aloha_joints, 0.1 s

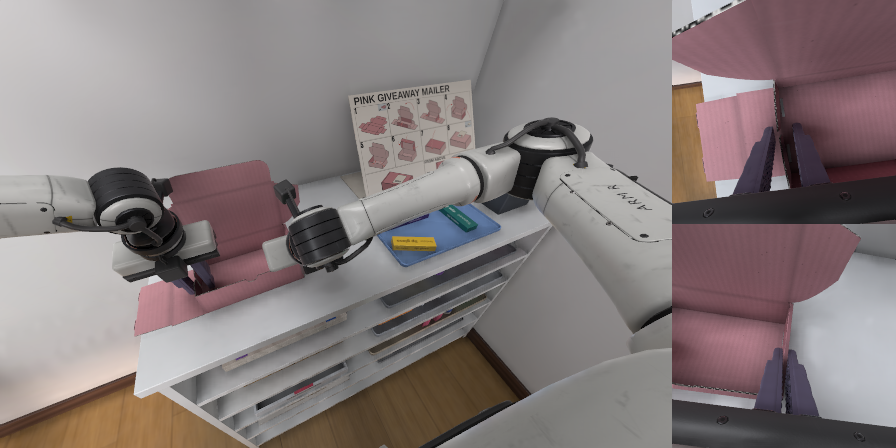R joints 90 32 -102 119 -137 79 -87, 520 -85 40, 65 3 -76, 5 -100 0, 5. L joints 112 23 -123 99 -87 60 -105, 521 112 24, 25 2 -97, 4 -100 -1, 24. Torso joints 274. Base. Head -22 42. Camera 148 -31 450, 69 -28 -67, -37 -93 0
[1.953, 0.407, -2.146, 1.720, -1.524, 1.053, -1.837, 0.19, 1.570, 0.552, -1.783, 2.083, -2.394, 1.381, -1.513, 0.04, 0.274, 0.000, 0.000, 0.000, -0.384, 0.734]

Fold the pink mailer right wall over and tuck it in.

[2.061, 0.446, -2.077, 1.777, -1.437, 1.152, -1.855, 0.19, 1.568, 0.555, -1.782, 2.079, -2.390, 1.371, -1.520, 0.02, 0.274, 0.000, 0.000, 0.001, -0.384, 0.734]
